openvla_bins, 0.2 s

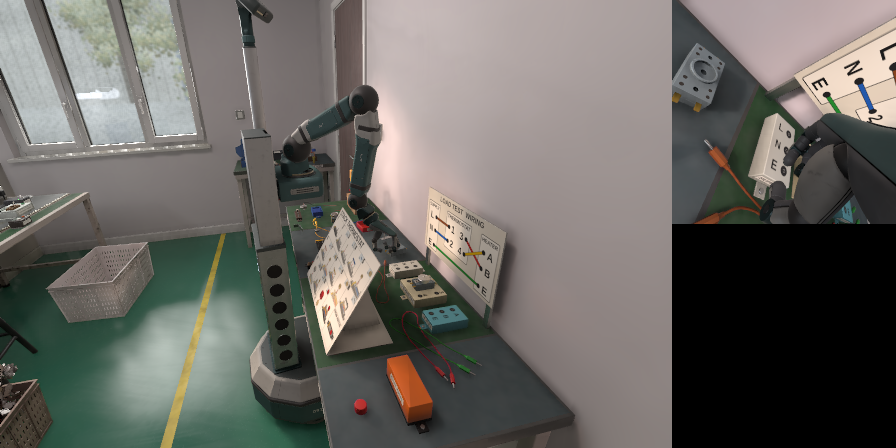R 193 117 1246, -2 99 13, 99 4 -15, 12, tips 18 27 106, 17 66 107, 6 43 74. Base. Camera 1491, -4 -91 -40

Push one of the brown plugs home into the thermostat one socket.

129 139 131 125 127 127 34 128 128 128 128 128 128 128 128 128 128 128 128
